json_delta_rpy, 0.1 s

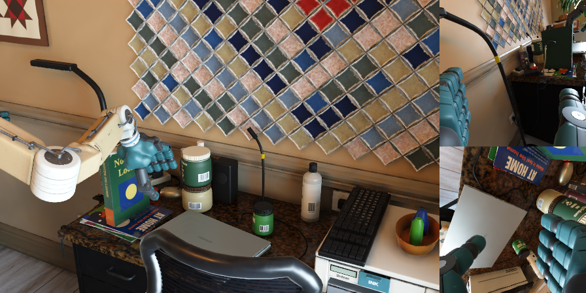R 490 -525 1027, 47 -12 -88, 85 34 41, 92, tips 0 -61 180, 43 57 183, 14 57 183, -14 57 183, -43 57 183. L 587 353 995, 51 -85 -7, -85 -49 -21, 156, tips 0 97 180, 43 -93 183, 14 -93 183, -14 -93 183, -43 -93 183. Camera -656 -1390 1716, 81 45 -38, 48 -88 -1

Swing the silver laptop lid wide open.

{"right": {"position": {"x": -7.4, "y": -12.8, "z": -8.0}, "rotation": {"roll": 1.2, "pitch": -0.3, "yaw": -3.9}}}
